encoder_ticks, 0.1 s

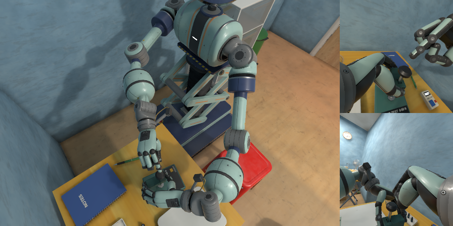R joints 80 -16 -80 55 37 -14 59, 591 377 215, 15 74 -65, 60 45 66, 0, tips 21 44 80, 17 48 125, 6 44 75, -10 40 66. L joints 43 40 1 65 86 -90 0, 606 380 118, -16 -75 -64, -98 21 0, 67, tips 15 -10 125, 21 -92 125, 4 -92 125, -12 -92 122. Torso joints 139. Camera 694 534 828, -36 -43 -83, -80 60 3
2955,1870,1138,2675,2473,1888,2717,0,21,44,80,17,48,125,6,44,75,-10,40,66,2542,2502,2060,2788,3027,1028,2047,67,15,-10,125,21,-92,125,4,-92,125,-12,-92,122,139

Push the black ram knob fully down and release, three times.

2918,1866,1148,2667,2446,1901,2704,0,22,45,81,17,47,124,6,43,74,-10,40,66,2541,2502,2060,2790,3028,1027,2048,52,16,-30,122,21,-79,126,4,-87,125,-12,-89,122,139
